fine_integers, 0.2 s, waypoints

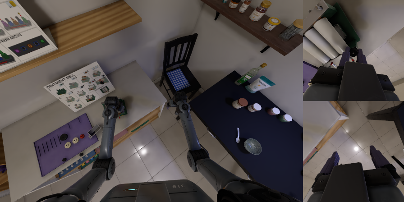R 469 -208 98, 0 0 -100, 0 -100 0, 94. L 462 234 109, 1 0 -100, -50 -87 -1, 24. Base. Camera 216 -3 921, 36 -2 -93, -6 -100 0
46888,-20802,9760,31416,1,3,9400,46153,23353,10918,-30329,8053,-130,2420,0,0,0

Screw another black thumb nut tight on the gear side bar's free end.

46853,-20791,9744,31416,0,0,9400,46054,23365,10918,-27367,15401,-139,1634,4,15,1
